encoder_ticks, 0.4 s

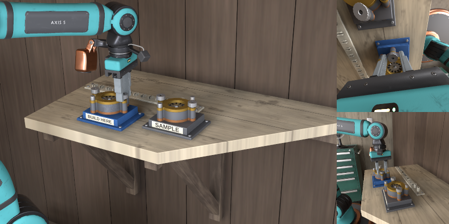R joints 30 -23 122 0 80 -121, 374 -178 86, 0 0 -100, -100 -2 0, 34. Camera -925 -918 712, 83 38 -42, 41 -91 -2
2385,1787,3440,2048,2961,676,34

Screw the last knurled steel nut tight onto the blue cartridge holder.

2385,1786,3440,2048,2962,750,12
